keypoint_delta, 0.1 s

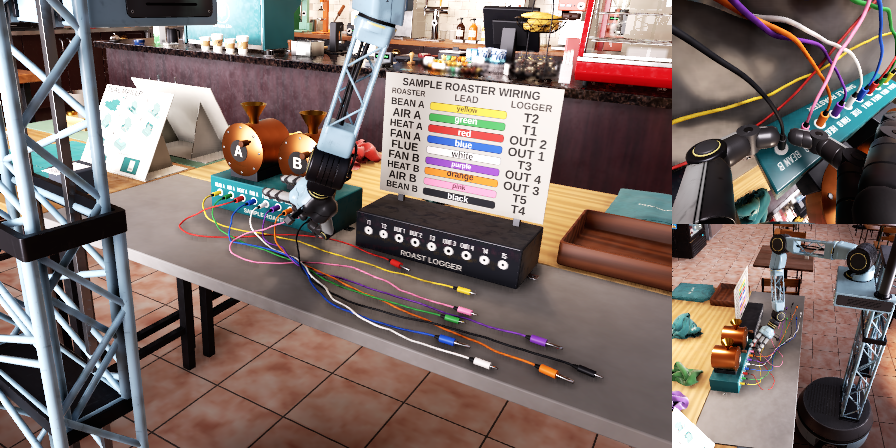R -58 539 1402, -18 71 68, -69 -59 43, 9, tips 0 -17 158, 30 124 158, 0 15 160, -30 124 157. Base. Camera 586, 1 36 93, 100 -3 0

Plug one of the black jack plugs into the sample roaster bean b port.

R500500500496496503504504498t500501500i500501499m500495500r500501500 B500500500
